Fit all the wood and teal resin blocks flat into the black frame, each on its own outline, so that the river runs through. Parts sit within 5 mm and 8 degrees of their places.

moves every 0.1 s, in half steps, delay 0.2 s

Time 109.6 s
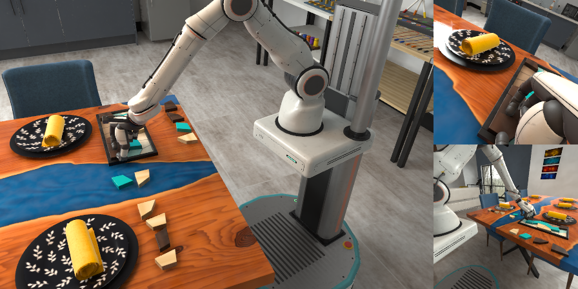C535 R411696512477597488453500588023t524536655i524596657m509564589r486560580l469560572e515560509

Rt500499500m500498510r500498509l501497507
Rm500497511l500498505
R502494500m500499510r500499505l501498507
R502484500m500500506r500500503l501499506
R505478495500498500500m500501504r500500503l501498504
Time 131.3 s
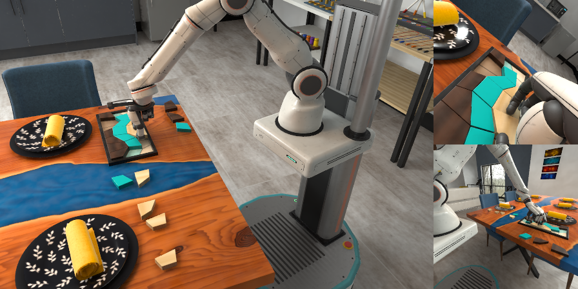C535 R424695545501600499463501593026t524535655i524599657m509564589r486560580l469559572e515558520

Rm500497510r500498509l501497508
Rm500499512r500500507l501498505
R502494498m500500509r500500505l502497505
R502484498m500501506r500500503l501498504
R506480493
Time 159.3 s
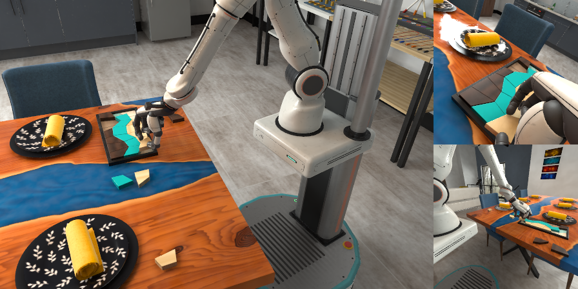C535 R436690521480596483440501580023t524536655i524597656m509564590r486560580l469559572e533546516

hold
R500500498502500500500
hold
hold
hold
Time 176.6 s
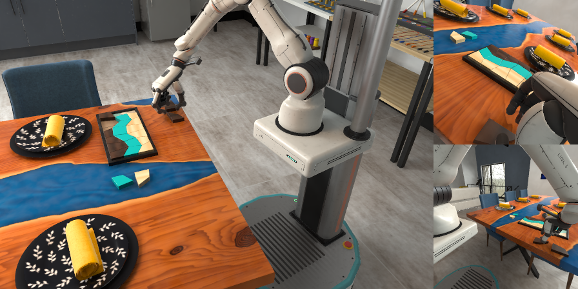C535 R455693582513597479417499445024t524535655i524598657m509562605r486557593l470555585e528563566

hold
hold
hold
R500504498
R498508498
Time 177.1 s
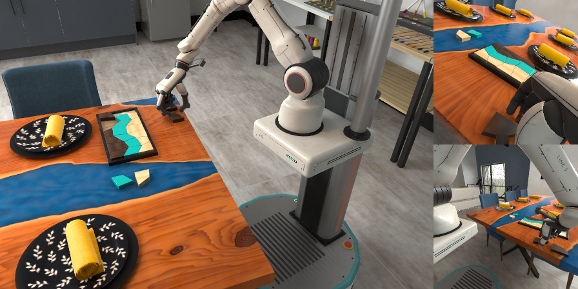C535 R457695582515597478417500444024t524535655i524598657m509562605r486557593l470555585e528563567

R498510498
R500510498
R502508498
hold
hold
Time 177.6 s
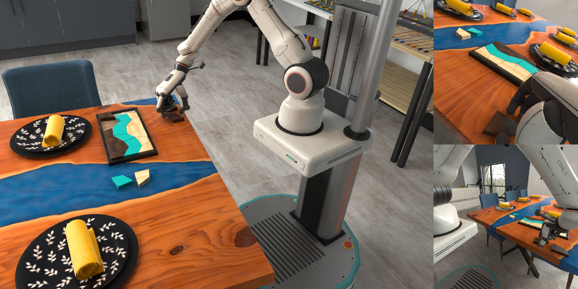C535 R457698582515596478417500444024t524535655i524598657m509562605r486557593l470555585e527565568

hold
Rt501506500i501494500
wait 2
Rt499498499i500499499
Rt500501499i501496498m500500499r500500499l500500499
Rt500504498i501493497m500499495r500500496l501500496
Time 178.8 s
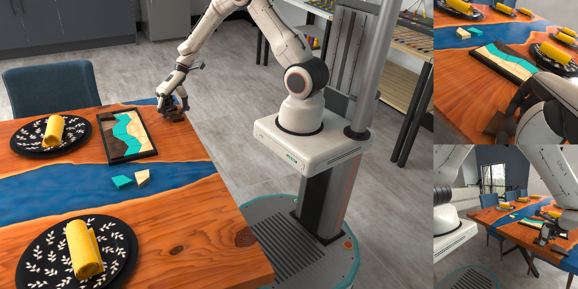C535 R457698582515596478417500444019t524538655i524593656m509562599r486557589l470556580e527565568

R502472498m500500496r500501496l500501497
R495468497500506500500
R483472494500518502500m500500496r499501496l500501497
R462478485499536504500
R436484475499560506500m500501497r499502498l500501498
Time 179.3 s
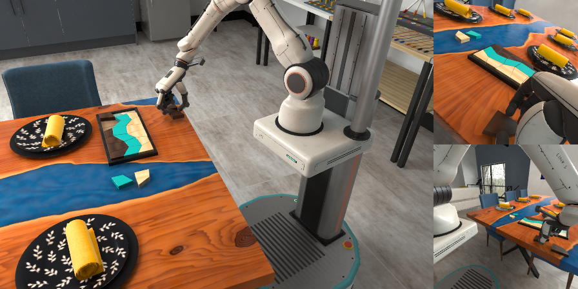C535 R455691581513597477414500450019t524538655i524593657m509562593r486558582l470558575e529561565

R413488468499578506500
R400492463499586504500m500502498r500502499l500501499
R392496461498588502500
R390498461498584500500
R385498458500578500500
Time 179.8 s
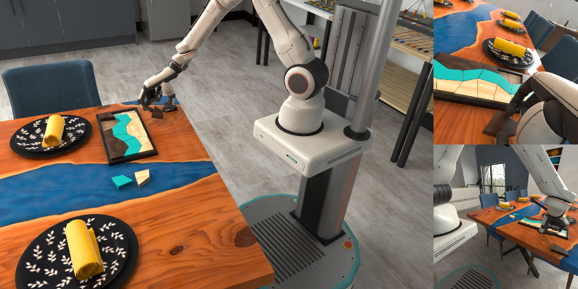C535 R430689573494596473401498517020t524538655i524593657m509564589r486560580l469559573e528554552

R381496455504570499500
R389498455505560497500
R396494460502554498500
R411492470502548500500
R441500480502536500500
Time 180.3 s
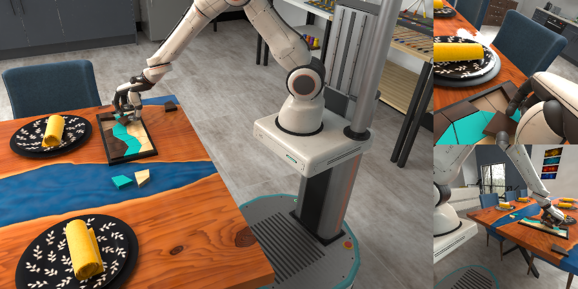C535 R403691563483597480427501568020t524538655i524593657m509564589r486560580l469559573e514561537

R468504489502522500500
R487500495
R498496498502502502500
hold
R502498500
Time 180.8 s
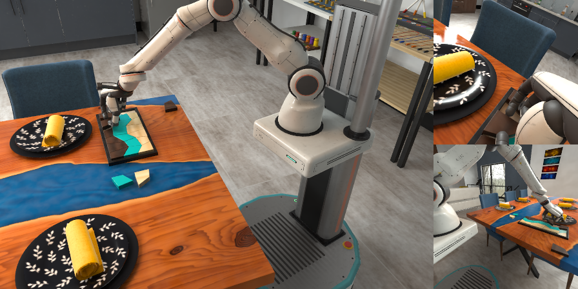C535 R391691560479597486444500583020t524538655i524593657m509564589r486560580l469559573e508566532

hold
hold
hold
R502496500
hold
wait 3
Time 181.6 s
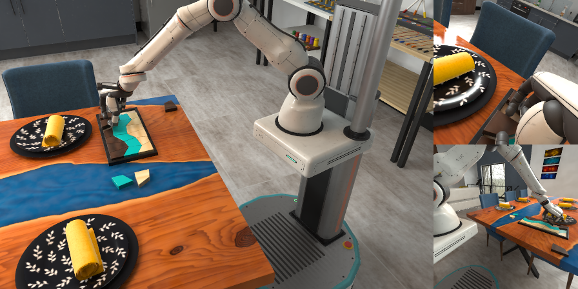C535 R391691560479597486444500583020t524538655i524593657m509564589r486560580l469559573e508566532

R502498500
R502502500
R502506500
R502508500
R506506501
R508504502
R506502501
R504502501
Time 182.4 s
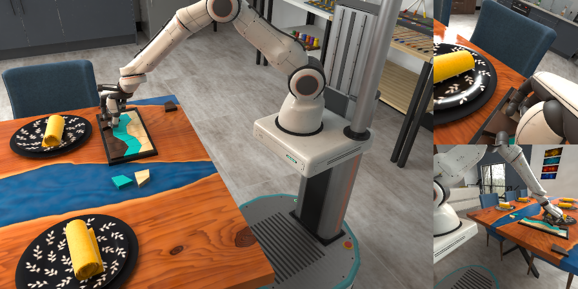C535 R391694560479597486444500583020t524538655i524593657m509564589r486560580l469559573e507567533

R502502500
R502504498
R503504497
R503502497
R500500498
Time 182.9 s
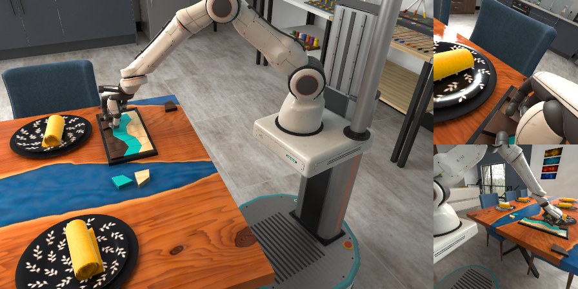C535 R392695561479597486444500583020t524538655i524593657m509564589r486560580l469559573e507568533

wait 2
Rt500508498i501493498r500501499
Rt500503499i500497499
Rt500499500i500501500r500499500
Rr500499500
Rt500498500i500502500
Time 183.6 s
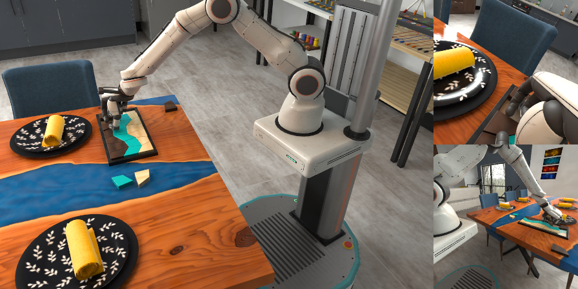C535 R391696560479597486444500583020t524538655i524593657m509564589r486561580l469559573e506568533

Rt499495500i499506500m500499504r500499502l500499502
Rt499494500i499507500m500499508r500496505l500500504
Rm500499508r500498509l500498506
Rm500500509r500499506l502496506
Rm499500508r500500504l502497507
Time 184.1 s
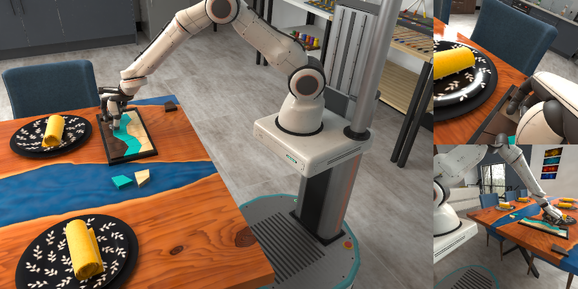C535 R391696560479597486444500583028t523532655i523600657m509563594r486557583l468559575e506568533

Rm499499507r500500503l501498504
R504490501r500500503
R504480499r500500503l500500502
R506478491m500500501r500500503
R509482479r500500503
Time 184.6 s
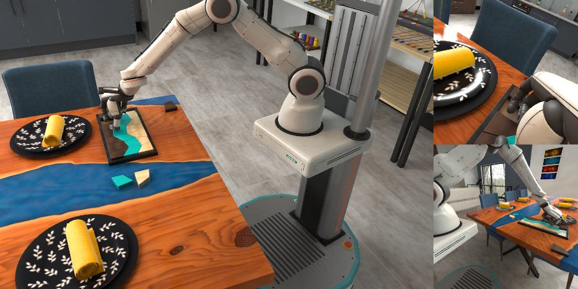C535 R392694560479597486444500583029t523531655i523601657m508562605r486557591l469555583e507567533

R518488457500502500500
R526490432500504498500
R535494409498504498500
R537496398498504498500
R541498392498504498500
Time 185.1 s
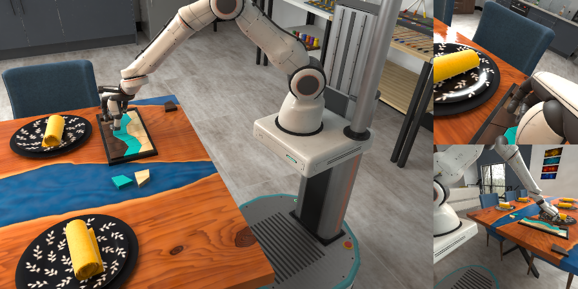C535 R397691546479597486446500584029t523531655i523601657m508562605r486557594l470555584e511562526

R541498390498504498500
R544500389498504498500
R543500391
R543502393500502500500
R542500388500502500500
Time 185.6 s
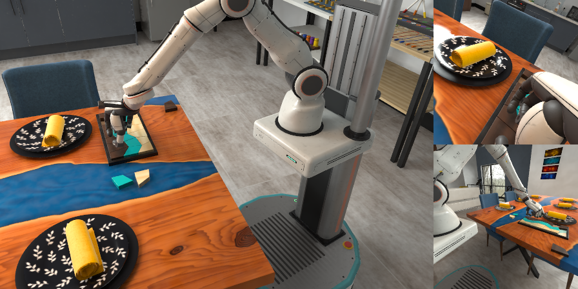C535 R407691520479597487450501587029t523531655i523601657m508562605r486557594l470555584e516558512

R543502391498502500500
R543504393498502500500
R539506398
R534510411498500500500
R526514432498500500500
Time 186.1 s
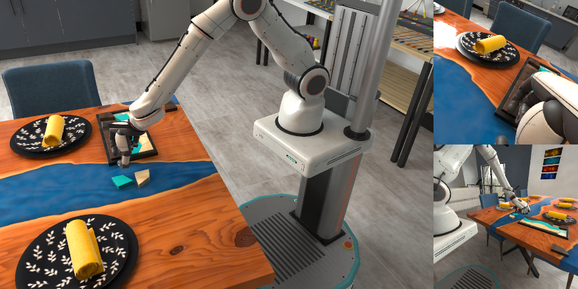C535 R418691491477597488452500588029t523531655i523601657m508562605r486557594l470555584e520558498

R516518456498502500500
R509514479
hold
R502498500
hold
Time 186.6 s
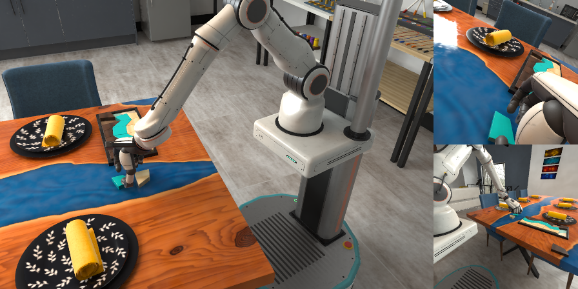C535 R422695478477597488453500589029t523531655i523601657m508562605r486557594l470555584e520560493

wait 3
R500498502
hold
hold
R502504502
R502508502
R502512500
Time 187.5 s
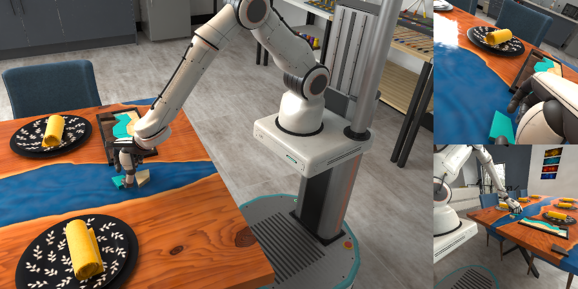C535 R422695478477597488453500588029t523531655i523601657m508562605r486557594l470555584e520560493

R502512500
R502508500
hold
hold
Rt500503500i500498500
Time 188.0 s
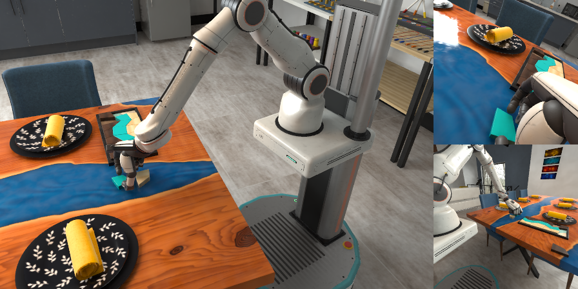C535 R422698478477597488453500588029t523531655i523601657m508562605r486557594l470555584e519562492

Rt501505500i501495500
hold
Rt501506500i501494500
Rt500502499i500498499
Rt500505498i500496498m500500498r500500498l501501498
Rt500508497i501493497m501500495r500500496l501501496
Ri501492497r500500496
Rt500509497m500500495r500500496l501501496
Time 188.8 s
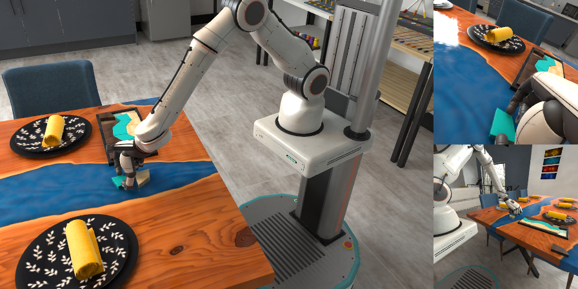C535 R422698478477597488453500588024t524535655i524598657m508562604r486557593l470556583e519562492

R502494502m500500496r500500496l501501497
R502488502m500500496r500500496l501501497
R500476500m500500496r500501496l500501497
R502468502m500500496r499501496l500500497
R499466514m500500496r499501496l500500497
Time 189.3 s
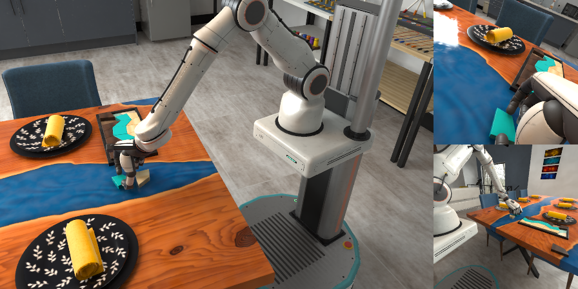C535 R422696478477597488453500588024t524535655i524598657m509562596r486557586l470557577e520560493

R493472531m500500496r499501496l500501497
R484480560
R478486587m500501497r500502498l500501498
R473492609500500498500
R471494621500502498500
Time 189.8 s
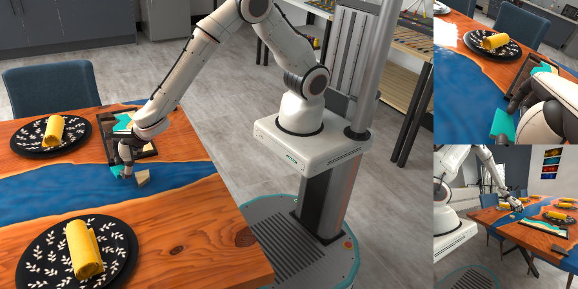C535 R420690487477597488453500588024t524535655i524598657m509562591r486558581l469559573e522556500

R469494626m500501499r499502499
R469496626500502500500
R469496628
R469496628
R471496627502502500500
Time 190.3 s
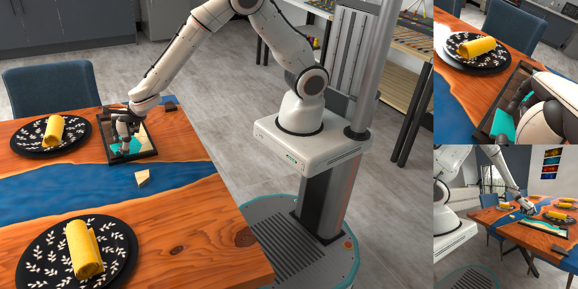C535 R410689523480597487454502589025t524535655i524598657m509564589r485561580l469559572e518556515

R471498629
R469498626
R469498626502500502500
R469498628503500505500
R472500623503500505500
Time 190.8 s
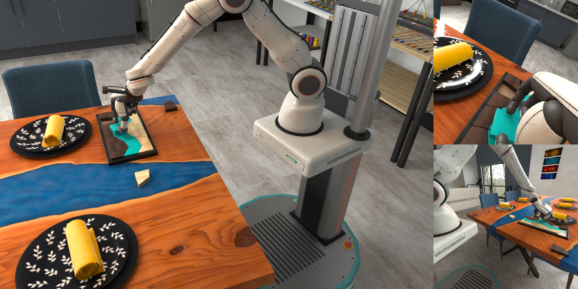C535 R403689554480597487454503589025t524535655i524598657m509564589r485561580l469559572e513560530

R474500613503500505500
R476502597503500505500
R483504568
R491506539
R496502516
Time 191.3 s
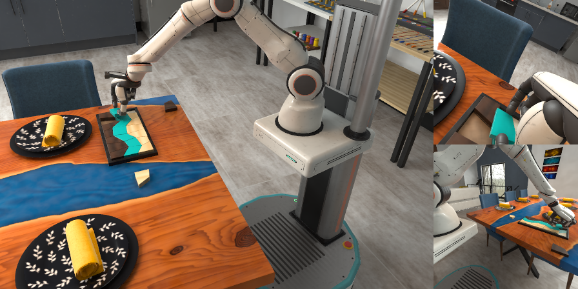C535 R395691584478597487453501588025t524535655i524598657m509564589r485561580l469559572e509568543

R499500506
hold
R500498498
hold
hold
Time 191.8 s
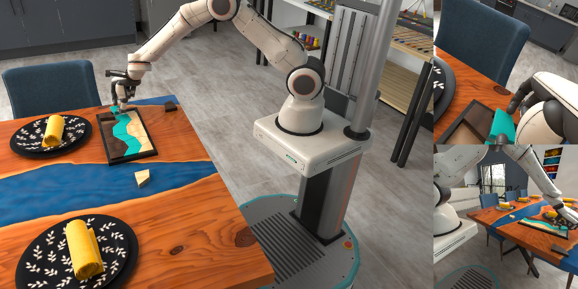C535 R394692588477597488453500588025t524535655i524598657m509564589r485561580l469559572e508569544

R502496498
R503496497
hold
hold
hold
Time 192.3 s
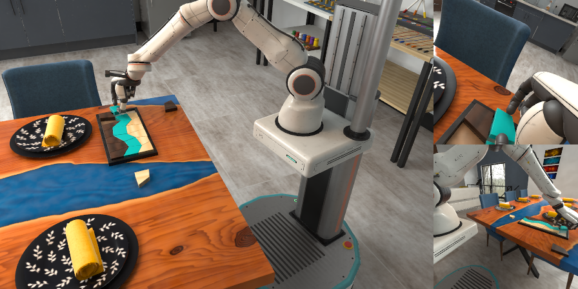C535 R394691587477597488453500588025t524535655i524598657m509564589r485561580l469559572e508569543

R502498498
R500498498500498500500
R500502498
R500506498
R502508498
R503504495
R504502493
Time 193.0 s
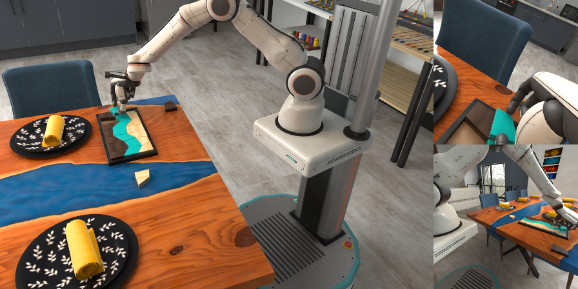C535 R394693587478597488452500588025t524535655i524598657m509564589r485561580l469559572e508570543

R501500494
R502502498
R502504498
R502504498
R502504498
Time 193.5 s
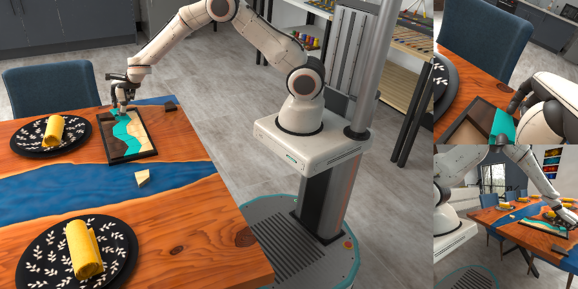C535 R394695586477597488452500588025t524535655i524598657m509564589r485561580l469559572e507570543

R502502498
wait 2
R502498500t500507498i501493498
Rt500503499i501497499
Rt500499500i500501500
hold
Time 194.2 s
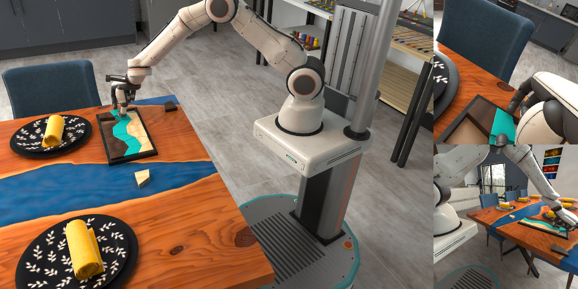C535 R394696586477597488452500588025t524535655i524598657m509564589r485561580l469559572e507571543

Rt500498500i500502500
Rt500497500i500503500m500499504r500499502l500499502
Rm500498509r500498506l501496504
Rm500497511r500498505l501497507
Rm500499510r500498509l501499504
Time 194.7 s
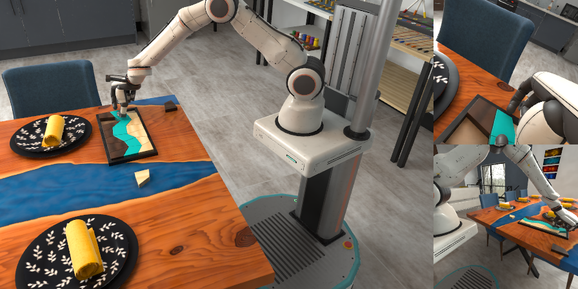C535 R394695586477597488452500588029t524532655i524601657m509562593r486559582l469557574e507571543

R502490498m500500507l501500503
R502480498m500501505r500499507l501500502
R510476502502494500500r500500503l501500502
R523482507502486502500r500500503l500500502
R545488518503474503500l500500502
